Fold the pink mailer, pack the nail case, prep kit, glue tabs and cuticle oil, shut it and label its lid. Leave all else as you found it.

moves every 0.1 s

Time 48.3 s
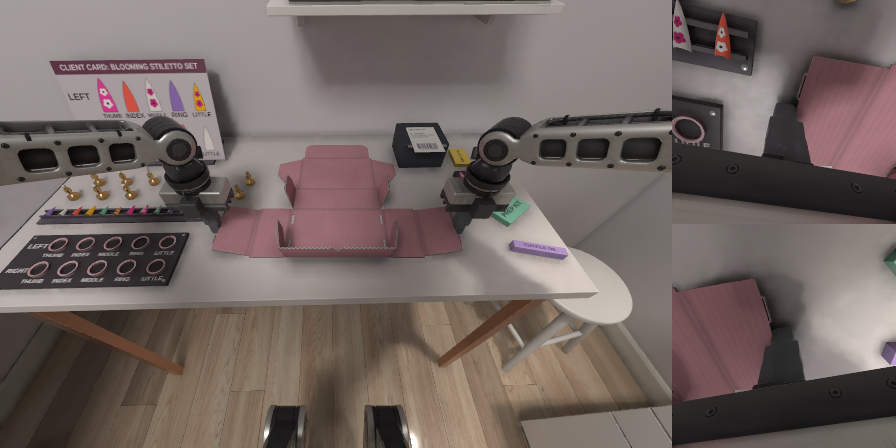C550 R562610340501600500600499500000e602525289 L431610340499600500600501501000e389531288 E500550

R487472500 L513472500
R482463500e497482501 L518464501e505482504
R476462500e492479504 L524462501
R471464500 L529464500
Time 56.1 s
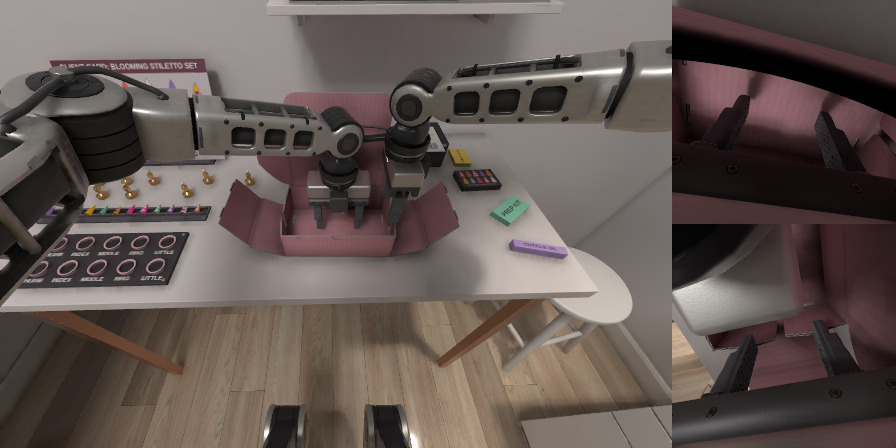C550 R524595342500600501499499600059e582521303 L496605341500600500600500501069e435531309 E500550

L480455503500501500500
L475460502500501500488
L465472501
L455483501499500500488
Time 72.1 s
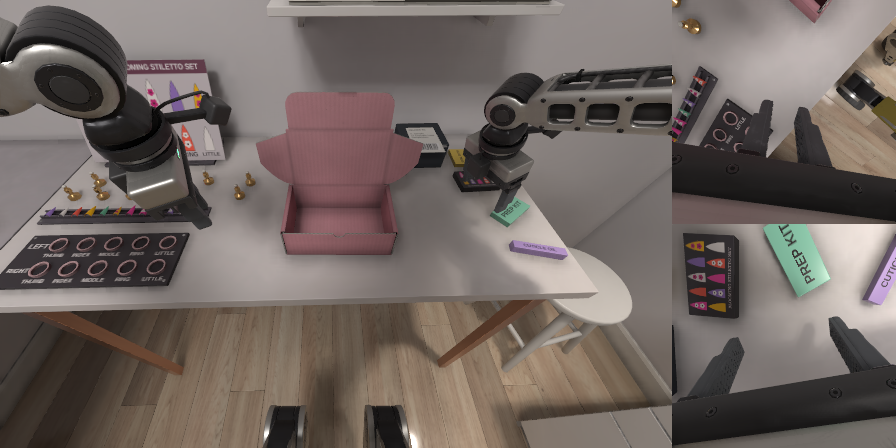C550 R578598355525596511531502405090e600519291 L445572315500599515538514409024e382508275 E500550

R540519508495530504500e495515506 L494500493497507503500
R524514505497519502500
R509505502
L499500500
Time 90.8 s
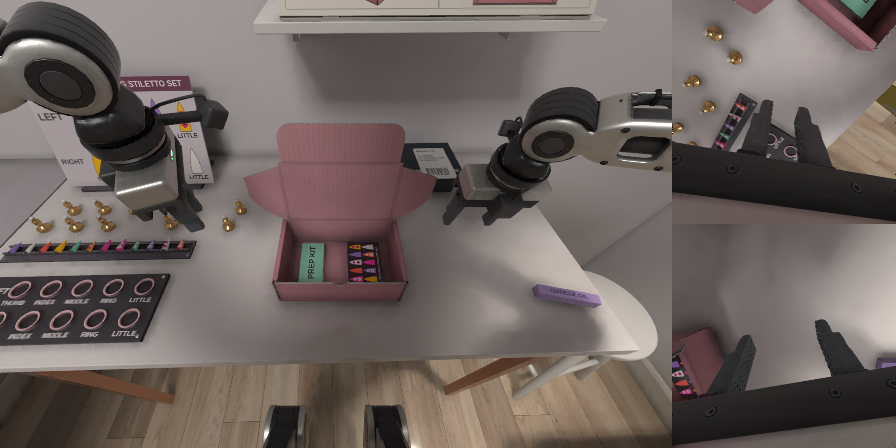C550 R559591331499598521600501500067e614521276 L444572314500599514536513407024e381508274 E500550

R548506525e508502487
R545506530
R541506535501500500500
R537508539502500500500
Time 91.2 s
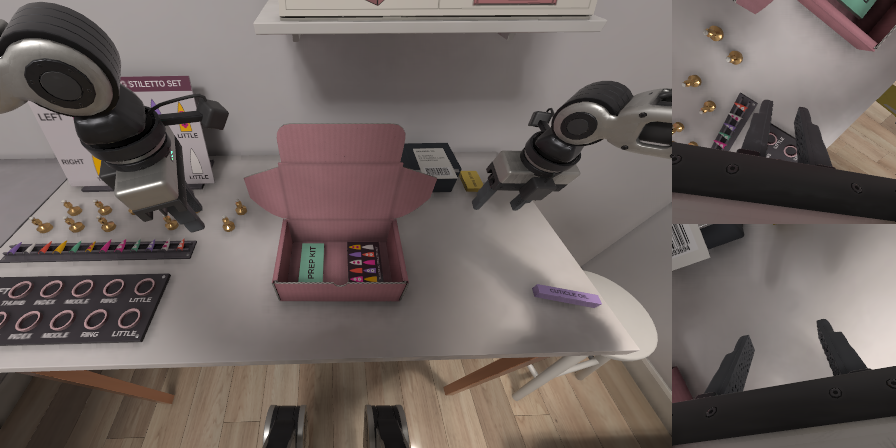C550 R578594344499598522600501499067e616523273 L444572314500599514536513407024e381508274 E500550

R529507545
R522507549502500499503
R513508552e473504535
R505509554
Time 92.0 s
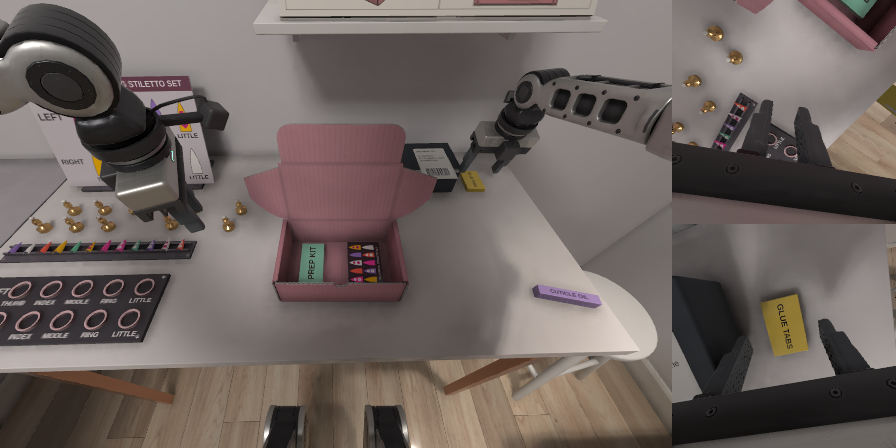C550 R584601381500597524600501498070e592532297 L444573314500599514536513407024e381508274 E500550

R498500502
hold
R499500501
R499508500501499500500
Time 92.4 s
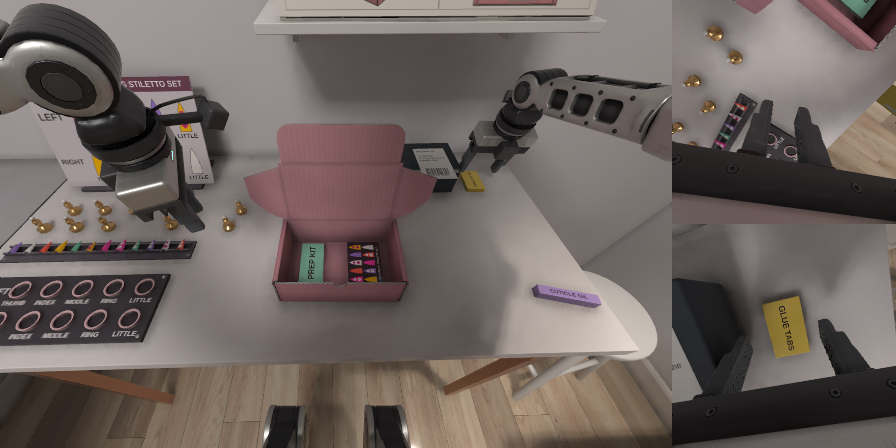C550 R584602381500597525600501498070e591532298 L444573314500599514536513407024e381508274 E500550

R500517500501499499500
R500521500500499499500
R499520501
R500514501
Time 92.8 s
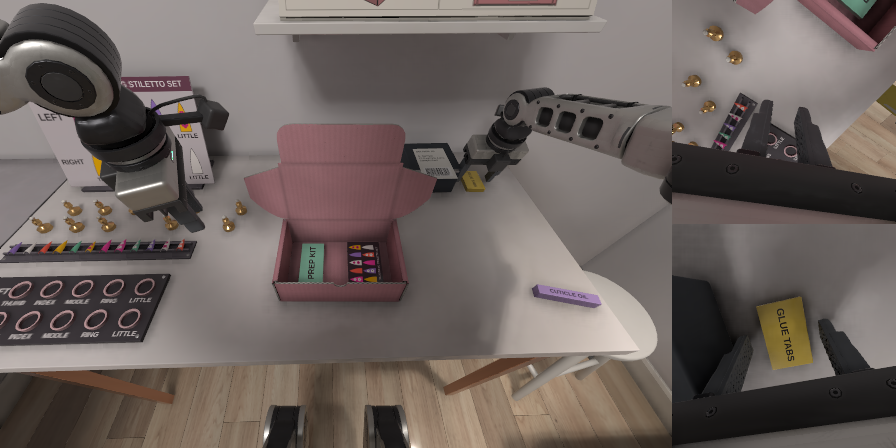C550 R584610381500597525600500500070e589536299 L444573314500599514536513407024e381508274 E500550

R500507500
R500502500
hold
hold
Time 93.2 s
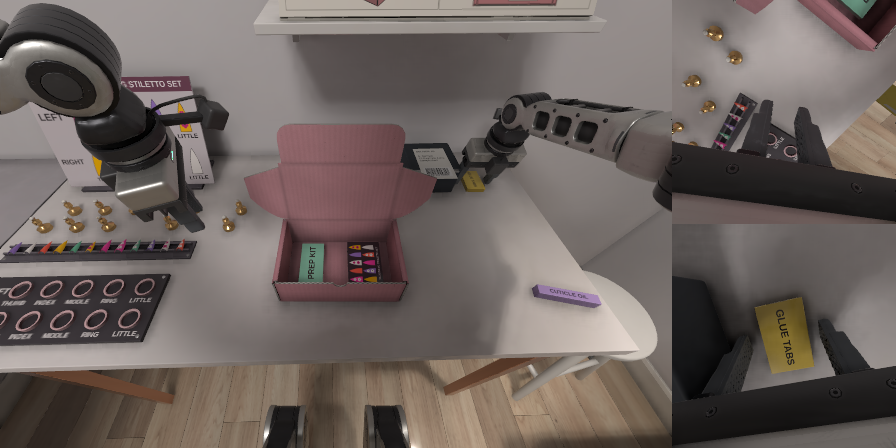C550 R584611382500597525600500500070e589537299 L444573314500599514536513407024e381508274 E500550

R500500500500500500471
hold
hold
hold
R500499500
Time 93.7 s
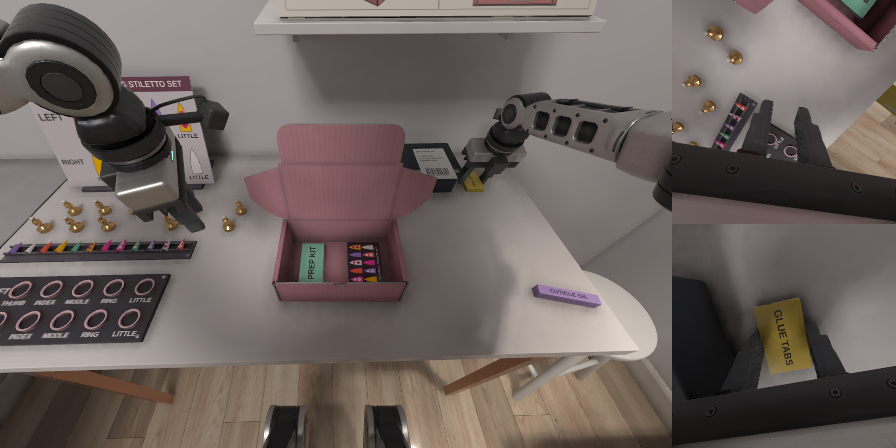C550 R584611382500597525600500500044e589537299 L444573314500599514536513407024e381508274 E500550

R500491500
R500480500
R500473500e506482498
R500473500
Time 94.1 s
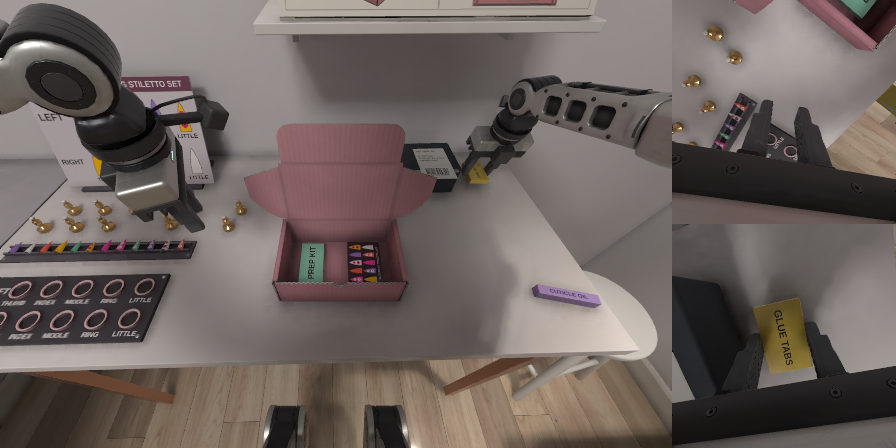C550 R584603382500597525600500500044e591533298 L444573314500599514536513407024e381508274 E500550

R500482499
hold
R500499500
hold
R500500499
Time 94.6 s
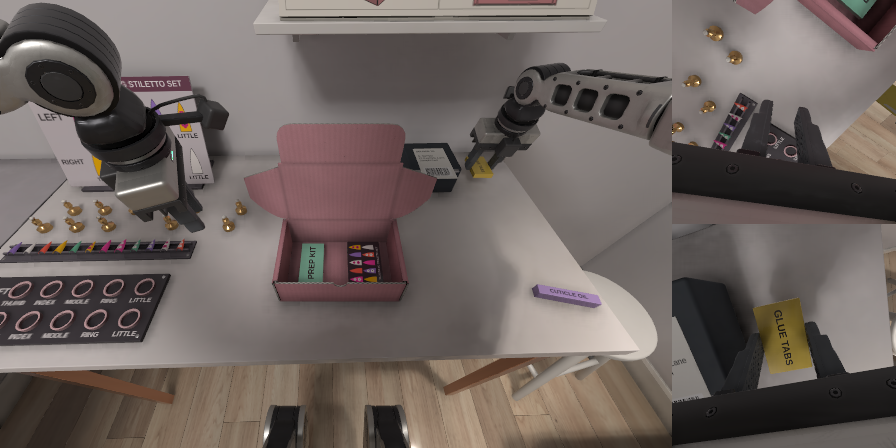C550 R584599381500597525600500500044e592530298 L444573314500599514536513407024e381508274 E500550

R496497486
R493492469
R489490457499500500500
R484491452
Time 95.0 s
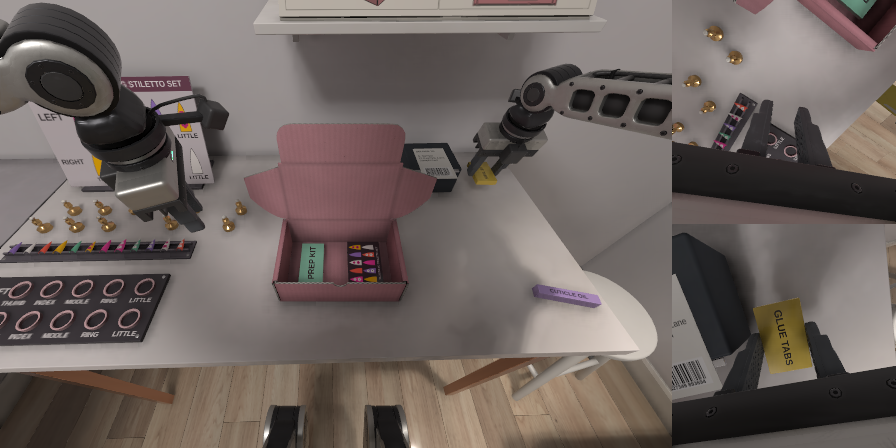C550 R581597370501597525600500499044e602526290 L444572314500599514536513407024e381508274 E500550

R480493451498500501500e525486473
R478493451498500501500
R476493452497500500500
R473494454
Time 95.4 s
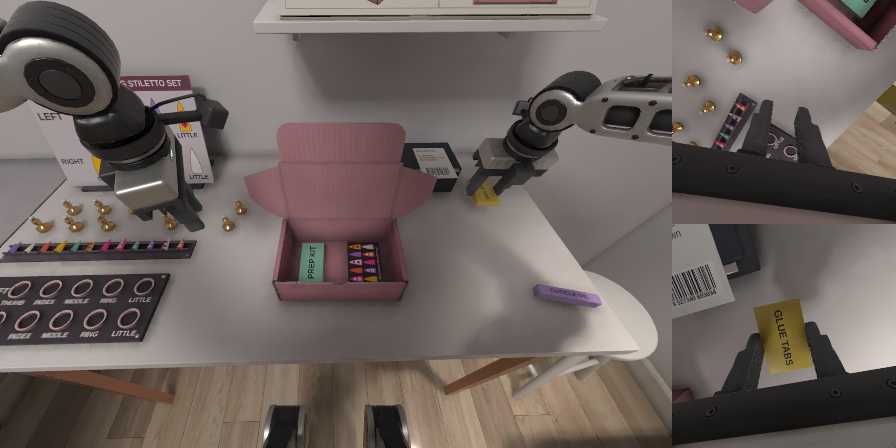C550 R572593350500597523600500499044e611521280 L444572314500599514536513407024e381508274 E500550

R469494457498500500500
R466493459498500500500
R464494461
R461495464498499500500e494493508
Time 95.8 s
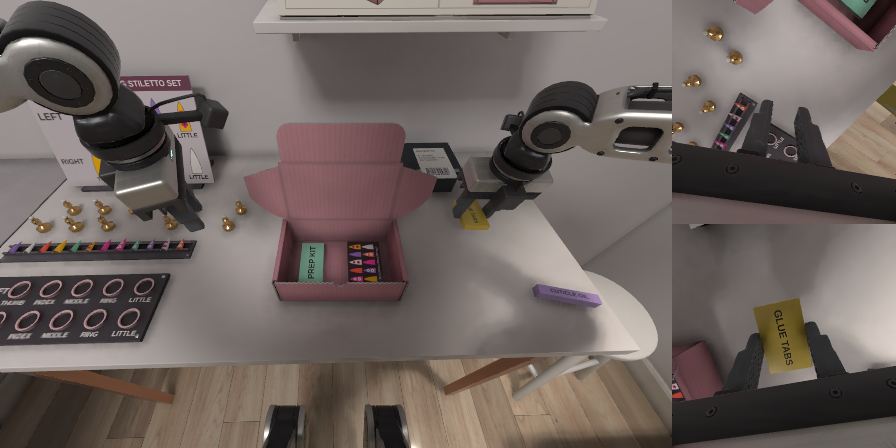C550 R558591332501598521600500499044e613520277 L444572314500599514536513407024e381508274 E500550

R458495468e488490515
R455495473
R453496476500500501500
R451496481501500501500
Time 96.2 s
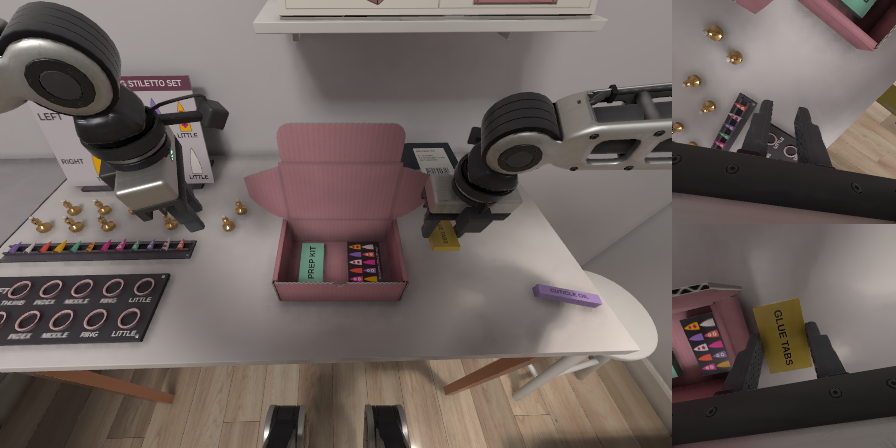C550 R542589321501598520600499500044e605517286 L444572314500599514536513407024e381508274 E500550

R450497485e462493532
R448497489501500500500e454493533
R447498494e452495530
R447499498501500501500e450499526
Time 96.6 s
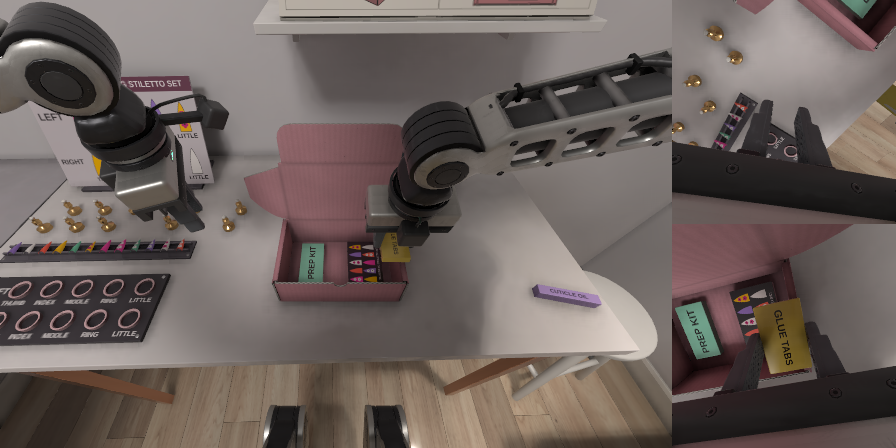C550 R517588315500598522600500500044e587515299 L444572314500599514536513407024e381508274 E500550

R448500501502500501500e449500521
R448501504
R447502506
R448503509501500500500
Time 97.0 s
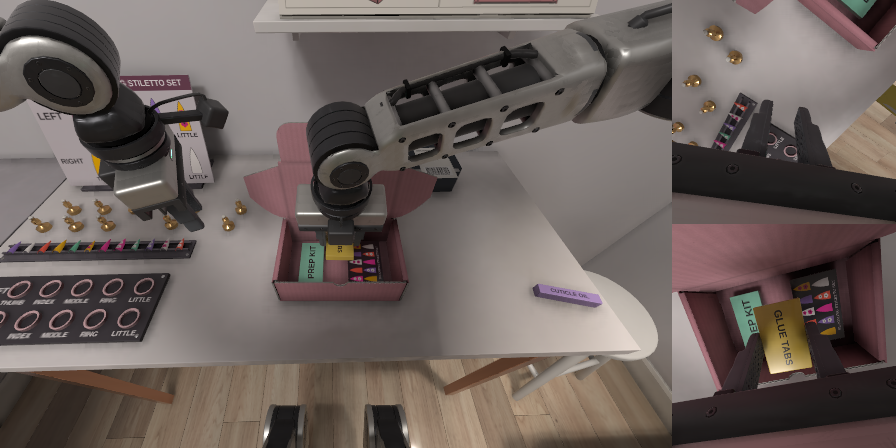C550 R495588316500597523600500500044e564515307 L444572314500599514536513407024e381508274 E500550

R460504507
R481502504
R496500502
hold
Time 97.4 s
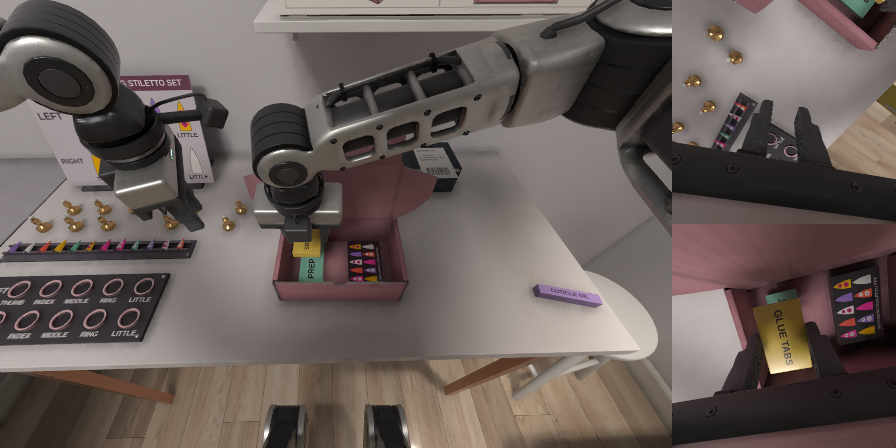C550 R484589318500597524600500500044e554517308 L444572314500599514535513407024e381508274 E500550

hold
hold
R501515500
R500529500e496513502
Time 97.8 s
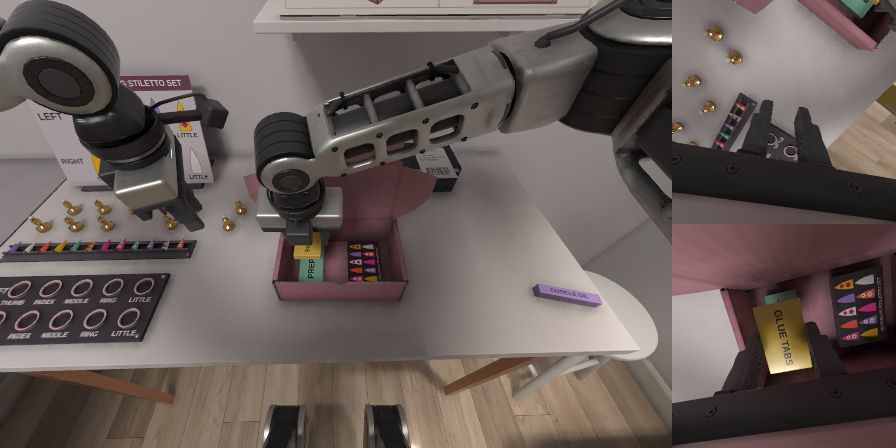C550 R484591318500597524600500500044e554519309 L444572314500599514536513407024e381508274 E500550

R500536499500499500500e495517502
R499533500e494516501
R500526500e498516501
R500516500e498511501
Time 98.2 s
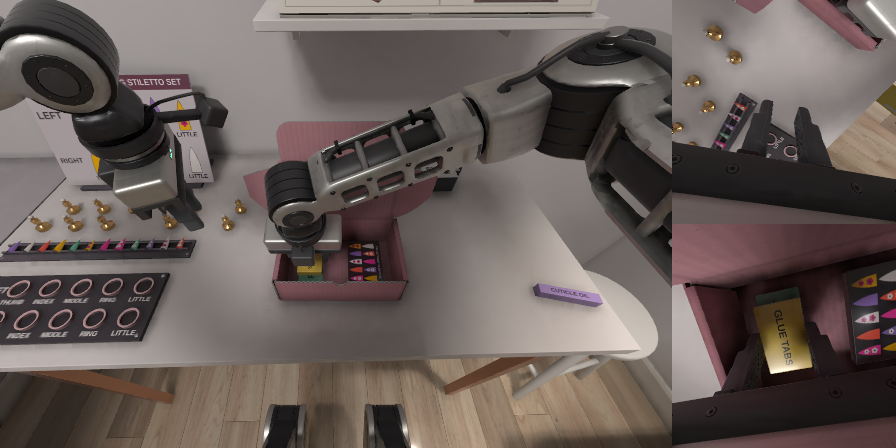C550 R484605318500597524600500501044e552526309 L444572314500599514536513407024e381509274 E500550

R500508500e499503500
R500504499500500500510
R500501500500500500509
hold
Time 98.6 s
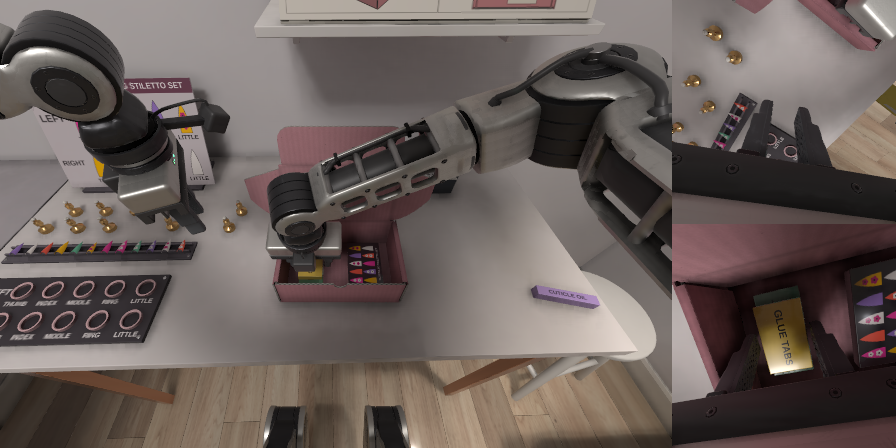C550 R484608318500597524600500501053e551528309 L444574314500599514536513407024e381509274 E500550

hold
R500498500
R500491500
R500482500
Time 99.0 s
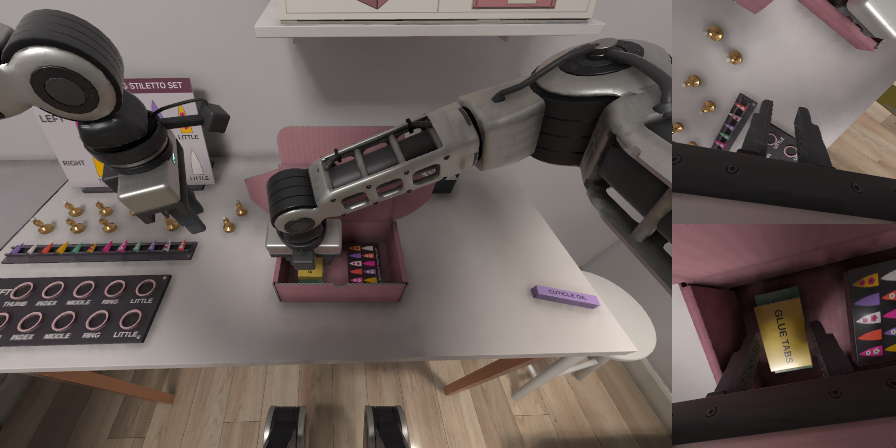C550 R484606318500597524600500501053e552527309 L444573314500599514536513407024e381509274 E500550

R500475500
R500472500
R500472500
R504473500500502500500
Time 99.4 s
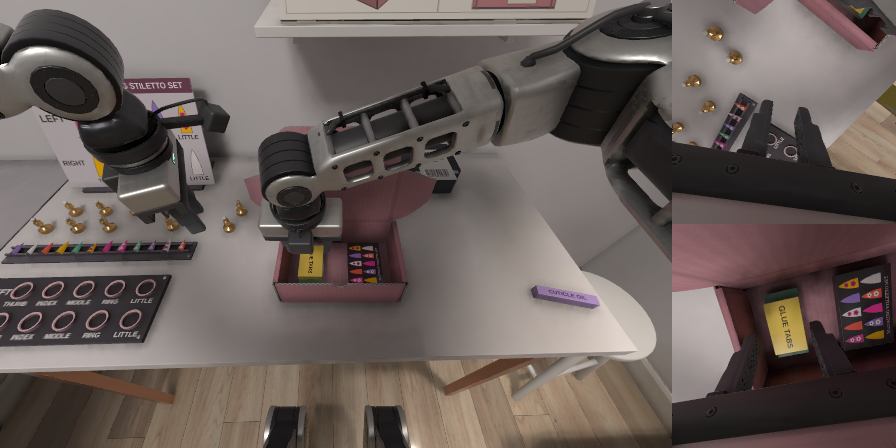C550 R484594318500597524600500500053e553521309 L444573314500599514536513407024e381509274 E500550

R522479498500510500500e518483496
R542487495500519500497
R554494493500523500500
R556498493500524500500
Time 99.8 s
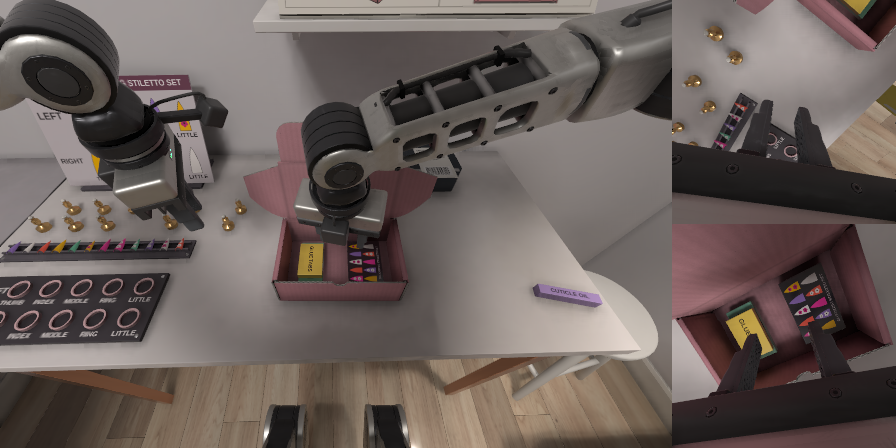C550 R502587316505597524597501474050e566515307 L444572314500599514535513407024e381508274 E500550

R556502493500525499500
R556503493499525499497e542499485
R556504492499524500500e543500481
R555504492500524500500e545500477
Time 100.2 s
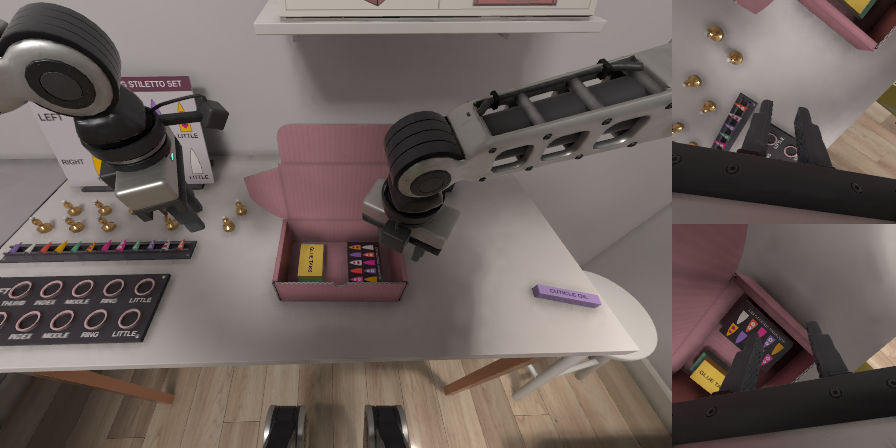C550 R526589313513597520581501441047e585515300 L444573314500599514536513407024e381508274 E500550

R555505492500524500500e544503473
R555505492500524499497e543505470
R555505492500524499500e542506466
R555506492500524500500e538507462
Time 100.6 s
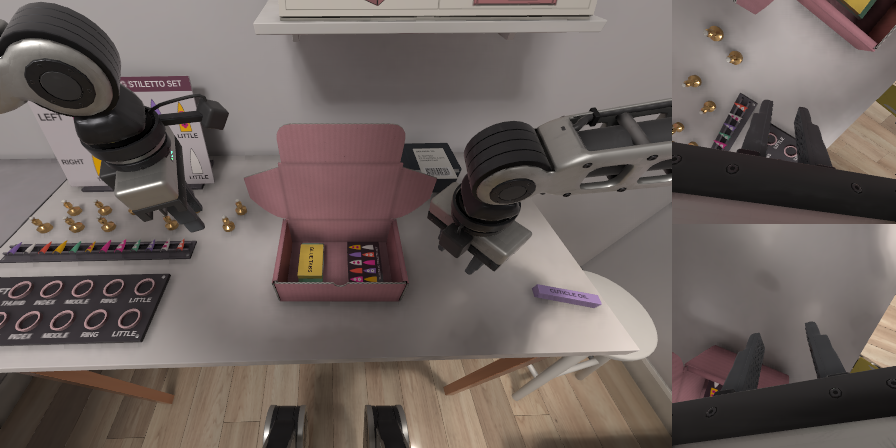C550 R549591309520597514555501417044e604517287 L444572314500599514536513407024e381508274 E500550

R555506492499524500500
R555506492499524499500
R554507492500524499500
R554508492500524500497
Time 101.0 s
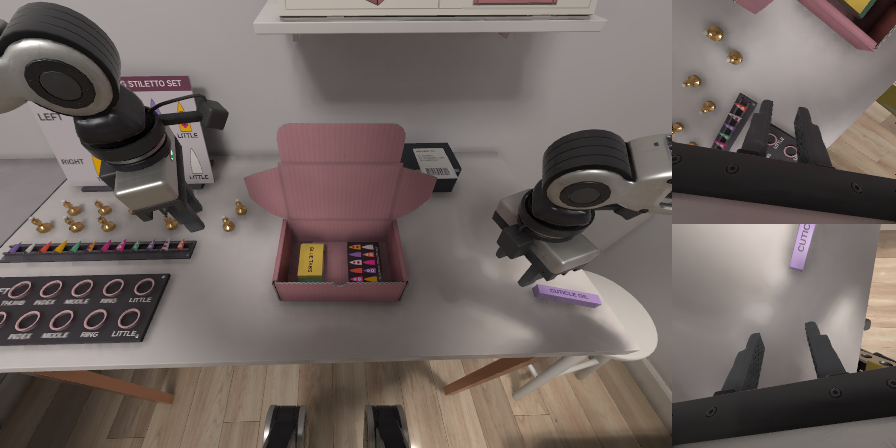C550 R573594306523597506522501403044e618521268 L444572314500599514536513407024e381508274 E500550

R554508492500524500497
R554510492499524499500
R551515493499523499500
R545517494500522499500
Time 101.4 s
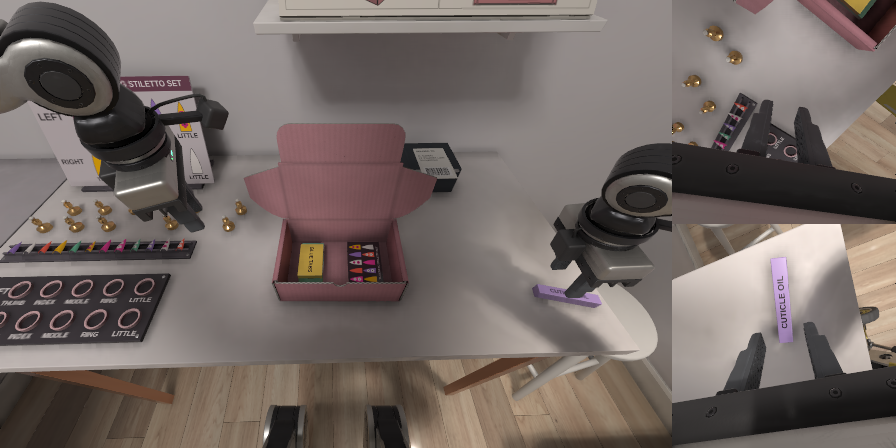C550 R595599303523597497488500401041e625527251 L444572314500599514536513407024e381508274 E500550

R528512496500514500500
R510504498500505500500
hold
hold
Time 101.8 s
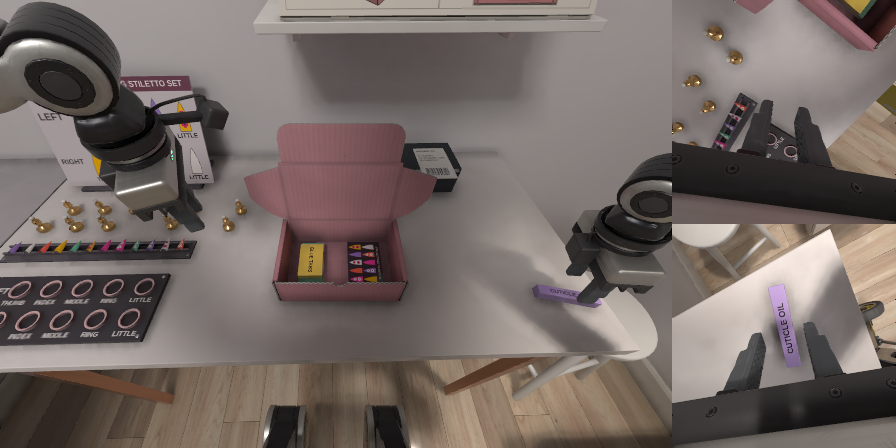C550 R600601302523597495479500402041e625528247 L444572314500599514536513407024e381508274 E500550

hold
hold
R500509500
R500517500501500499500
R501521500
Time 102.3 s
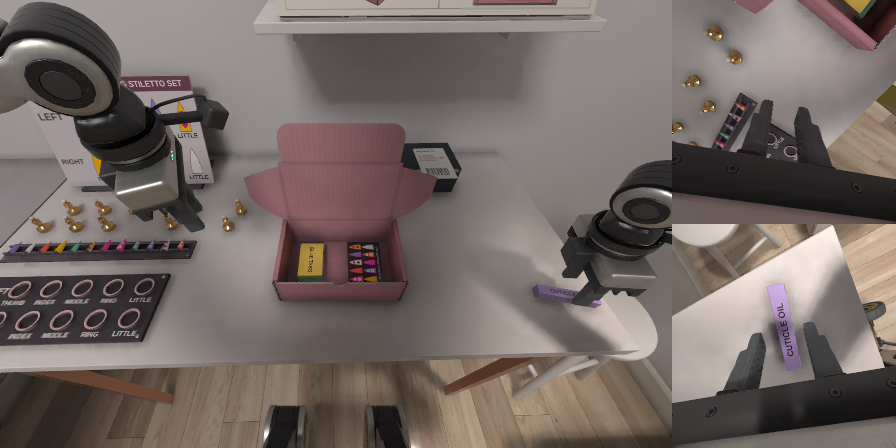C550 R600605302524597495479500402041e625529248 L444572314500599514536513407024e381508274 E500550

R500520500
R500514500
R500507500
hold
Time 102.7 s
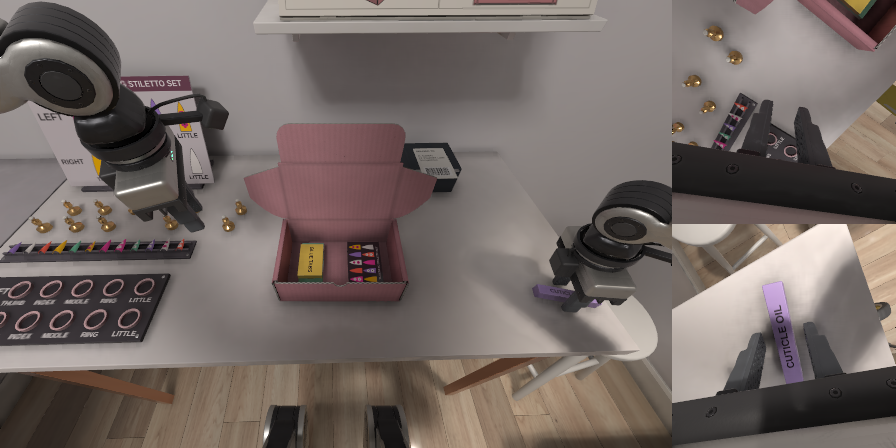C550 R600611302524597496479501402041e625529250 L444572314500599514536513407024e381508274 E500550

hold
R500500500500500500473
hold
hold
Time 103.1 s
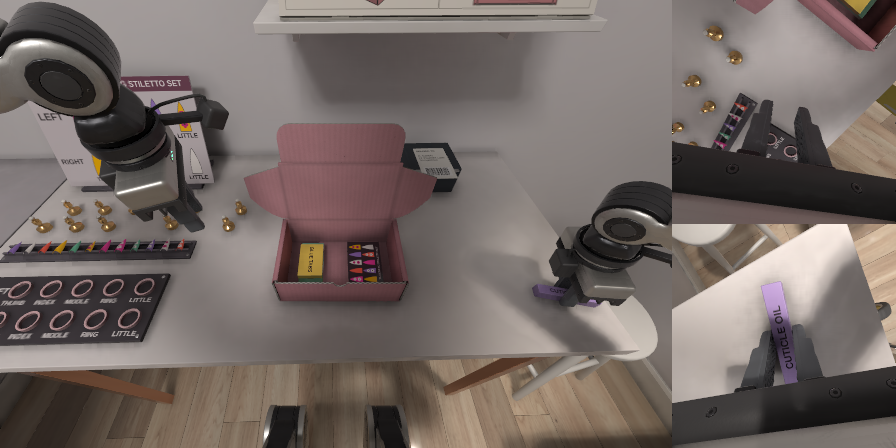C550 R600611302524597496479501402017e625529250 L444572314500599514536513407024e381508274 E500550

hold
R500498500
R500489500500500500496
R500479500
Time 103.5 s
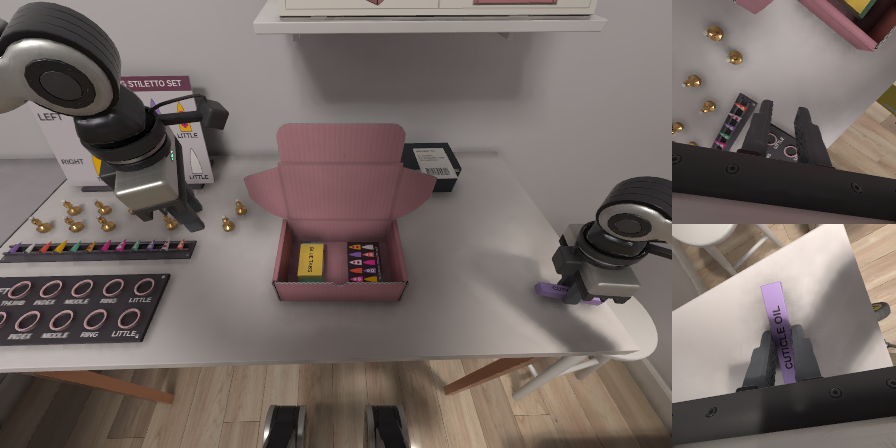C550 R600608302524597496479501402017e625529250 L444572314500599514536513407024e381508274 E500550

R500473500
R500474500
R500484500
hold
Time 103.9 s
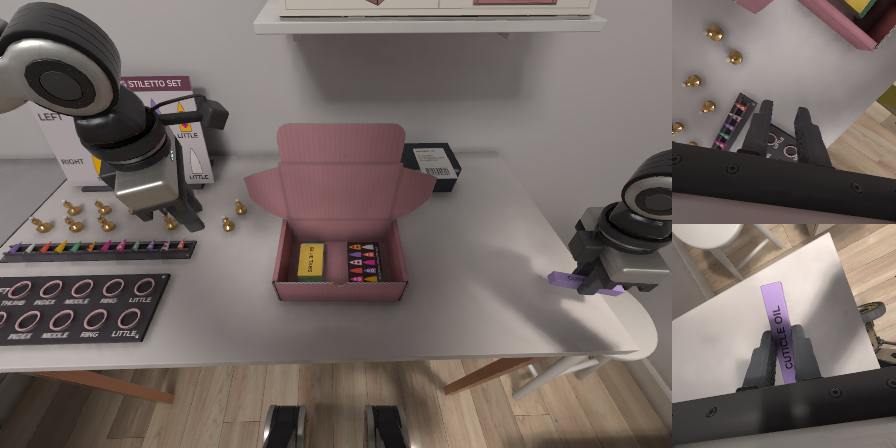C550 R600599302524597496479501402017e626528246 L444572314500599514536513407024e381508274 E500550

hold
hold
R479494503500487500500
R459488506500475500500
R449487508499470500500
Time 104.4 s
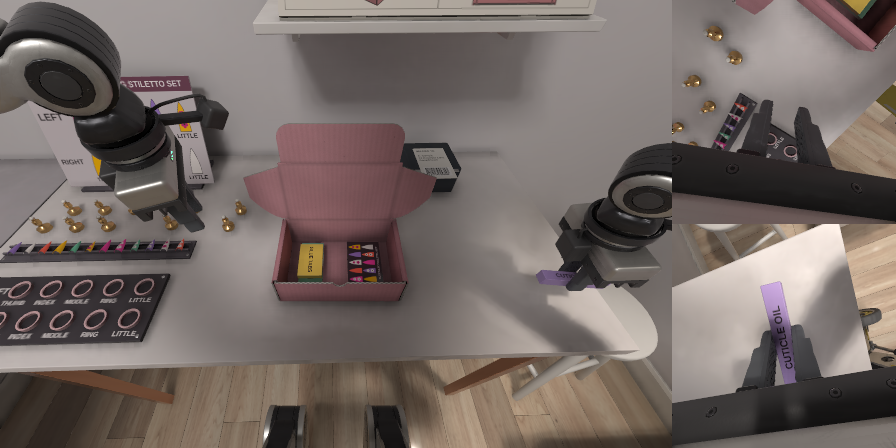C550 R591597303525597500497501400017e625527251 L444572314500599514536513407024e381508274 E500550

R448490509499470500500e488488539
R447492509500470500500
R447492509500470501500
R447492509499470501500
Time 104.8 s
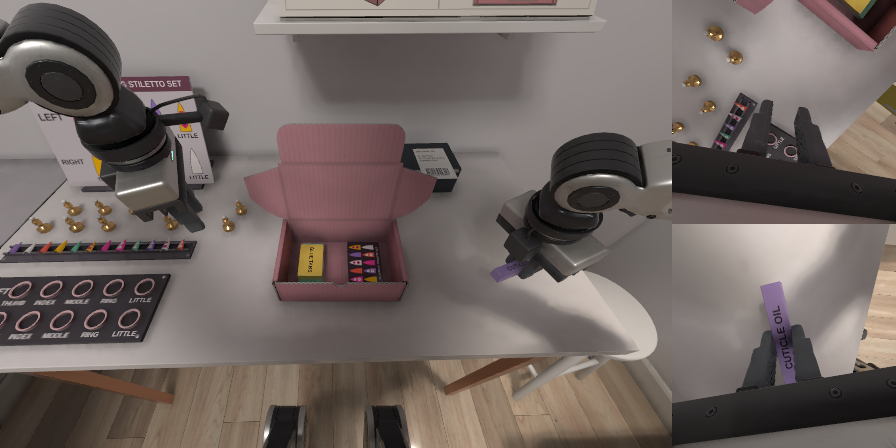C550 R569593307523597510540500408017e618523268 L444573314500599514536513407024e381508274 E500550

R447492509499470501500e474489541
R447492508500470500500e470488540
R446492508500470500500e468490538
R446494508500470501500e467492534
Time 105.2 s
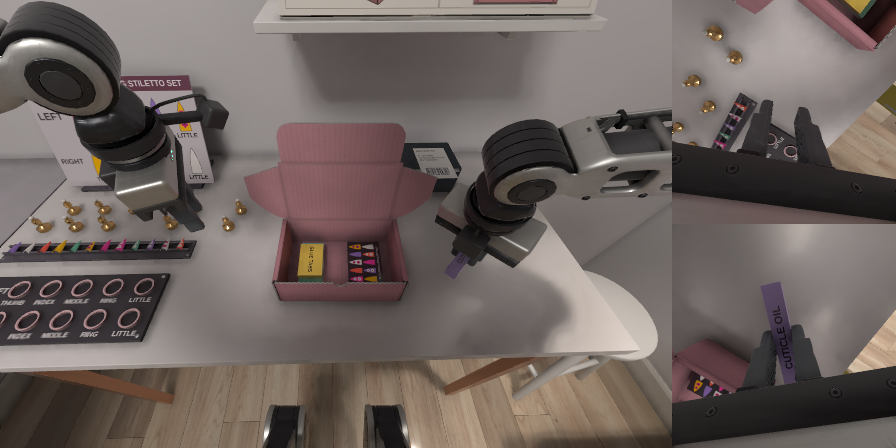C550 R546590311517597518576499435017e606519286 L444572314500599514536513407024e381508274 E500550

R446496508500470501500e465493531
R446497508500470501500e463495528
R446498510500470500500
R447502512500470501500
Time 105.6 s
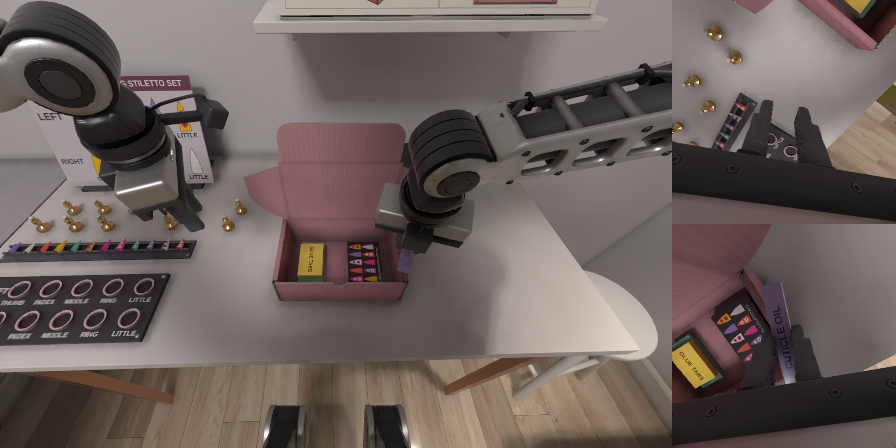C550 R523588314507597523597499474017e589516298 L444572314500599514536513407024e381508274 E500550

R451505512500472501500
R469503507500482501500
R489501503
hold
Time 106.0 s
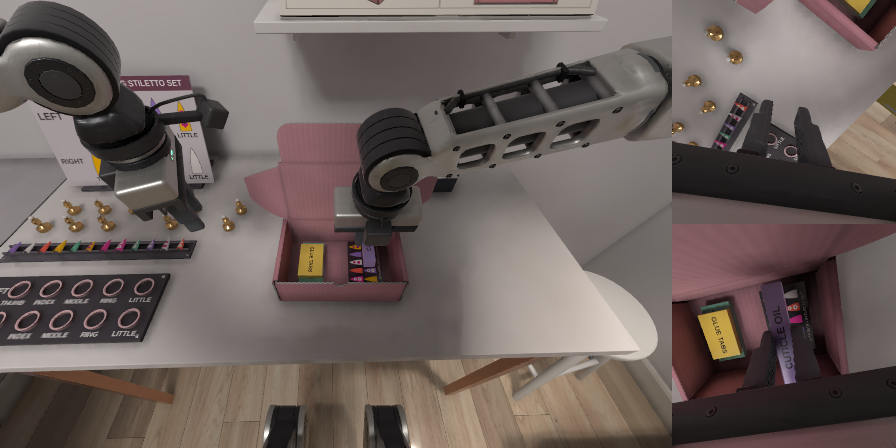C550 R509589317500597524600500501017e580518303 L444572314500599514536513407024e381508274 E500550

hold
hold
hold
R501513500
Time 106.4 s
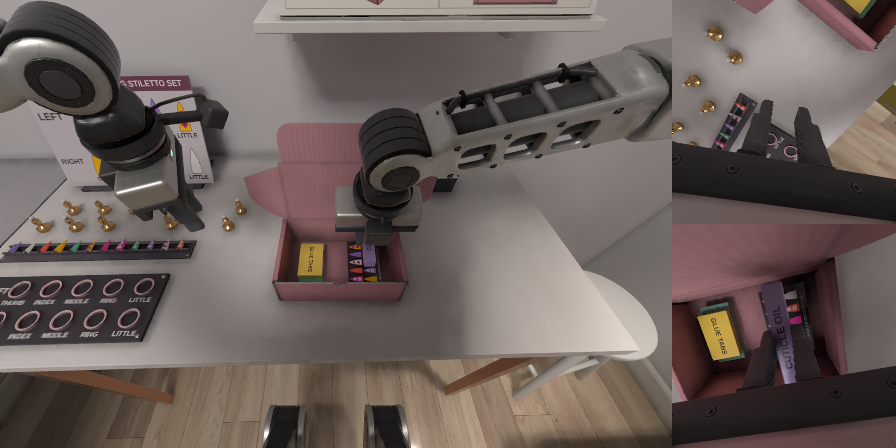C550 R510590318499597524600500501017e580518303 L444572314500599514536513407024e381508274 E500550

R501526500e495511503
R500533500501500499500
R500531500
R500524499
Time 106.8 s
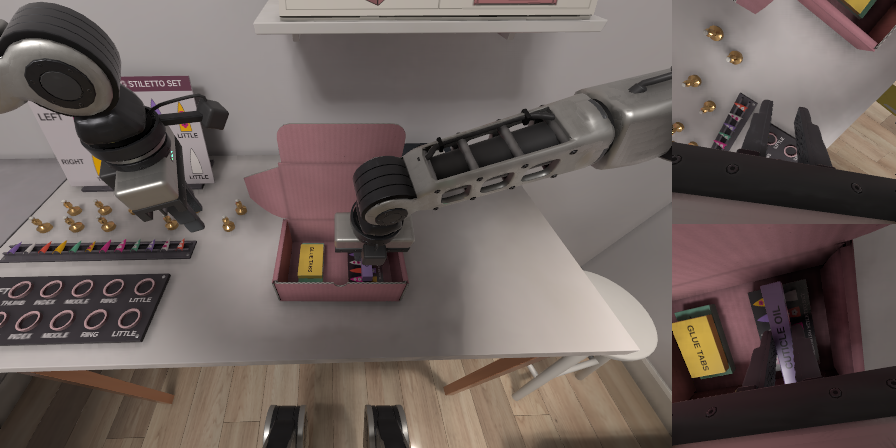C550 R510603317501597524600499501017e577524305 L444572314500599514536513407024e381508274 E500550

R500516500
R500508500
R500503500500500500510
R500501500500500500509
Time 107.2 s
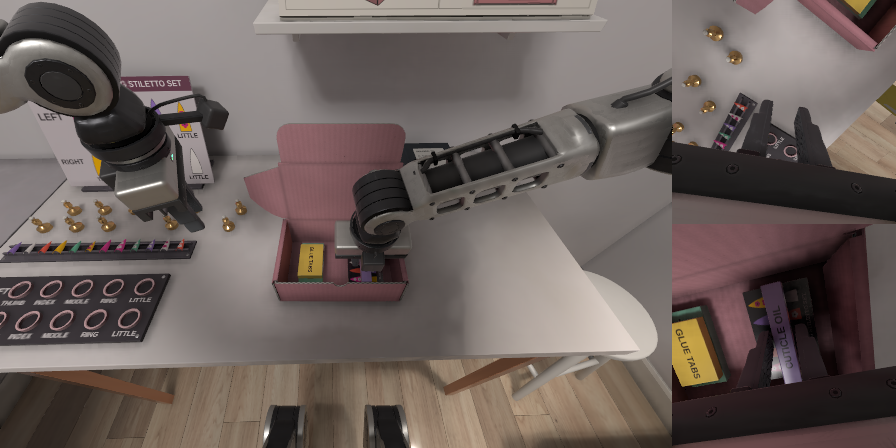C550 R510606317500597524600499501025e577527305 L444572314500599514536513407024e381508274 E500550

hold
hold
R500498500
R500491500
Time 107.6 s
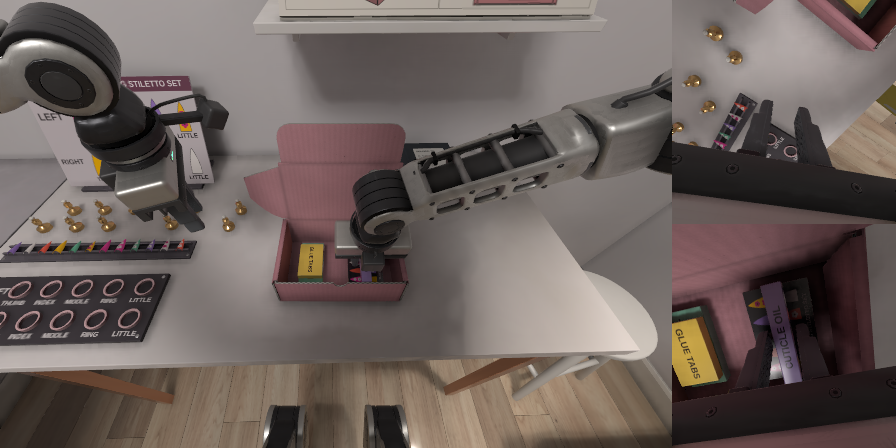C550 R510606317500597524600499501026e577527305 L444572314500599514536513407024e381508274 E500550

R500482500
R500476500
R500474500
R500472500e503481497
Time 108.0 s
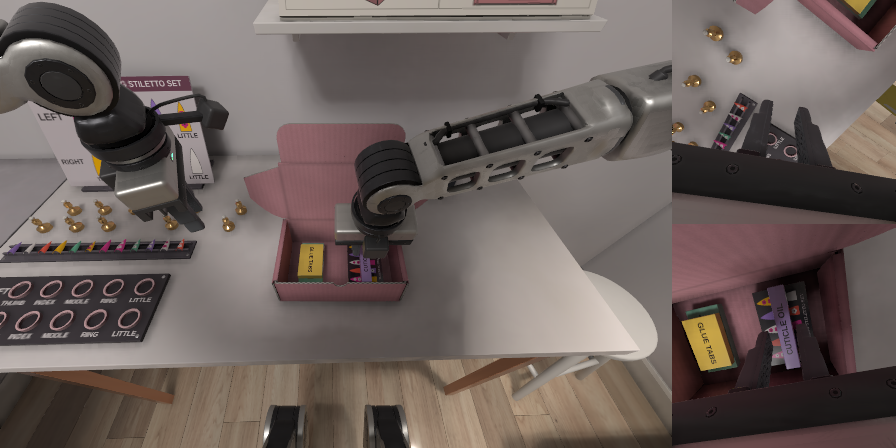C550 R510596317500597524600500501026e578522304 L444572314500599514536513407024e381508274 E500550

R500474500
R500484500
hold
R500500500
hold
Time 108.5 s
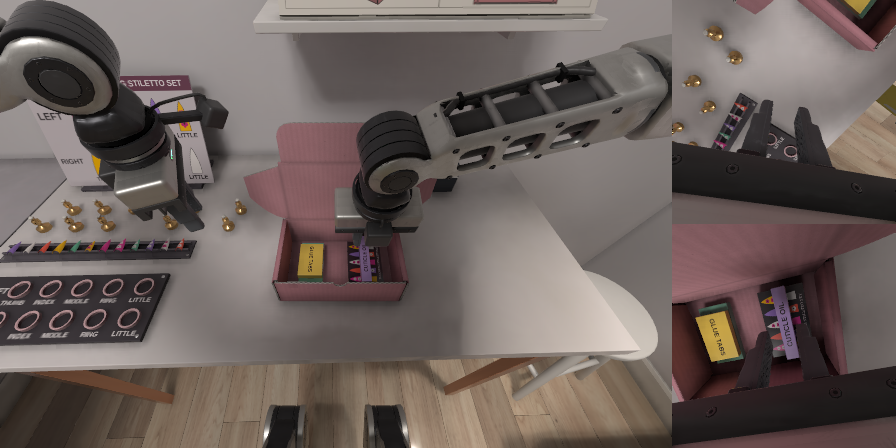C550 R510590317500597524600499501026e579517303 L444572314500599514536513407024e381508274 E500550

B498500500
B490500500
B475500500
B461500500
